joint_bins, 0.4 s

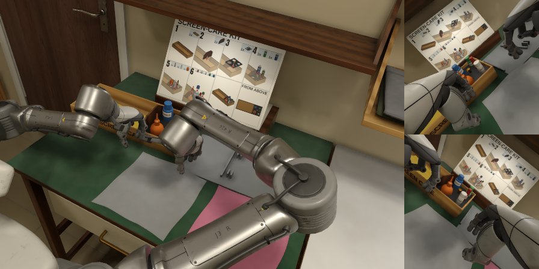R joints 103 69 -90 116 -107 64 -109, 579 -165 84, 1 0 -100, 100 7 1, 40, tips 14 23 134, 26 78 136, 7 78 136, -11 43 71. L joints 68 37 -51 126 48 -102 73, 596 26 85, 3 0 -100, -97 22 -3, 40, tips 14 -23 134, 25 -79 136, 7 -78 135, -11 -43 71. Torso joints 499. Base. Camera -63 -428 800, 72 24 -65, 39 -92 9

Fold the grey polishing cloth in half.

113 138 124 136 112 117 129 97 128 128 128 128 128 128 128 128 128 128 128 128 122 115 112 122 109 133 133 98 128 128 128 128 128 128 128 128 128 128 128 128 128 128 128 128
